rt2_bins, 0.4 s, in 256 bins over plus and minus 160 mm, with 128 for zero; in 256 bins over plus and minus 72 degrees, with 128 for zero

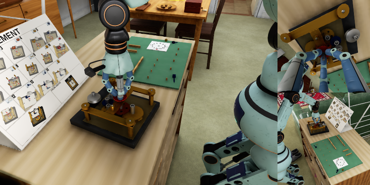R 458 221 106, 1 0 -100, 50 -86 0, 12, tips 0 -14 146, 12 7 146, -12 7 146. Base. Camera 238 686 500, 25 -75 -61, -95 -31 -1

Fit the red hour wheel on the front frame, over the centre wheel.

0 128 128 118 128 128 128 255 128 128 128 128 127 127 128 128 128 128 128 128
